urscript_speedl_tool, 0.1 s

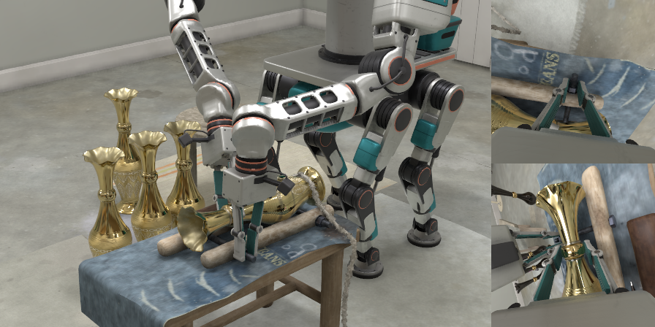R -35 782 1572, 11 77 -63, -51 59 62, 49. L -3 823 1483, -6 100 -4, -74 -7 -66, 21. Camera 1152, 0 39 92, 100 0 0

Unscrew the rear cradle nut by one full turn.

speedl(in_tool([0.000, 0.000, 0.000, 0.00, 0.00, 0.00]), a=5) # right
rq_move(192) # right
speedl(in_tool([0.000, 0.000, 0.000, 0.03, -0.03, 0.00]), a=5) # left
rq_move(191) # left
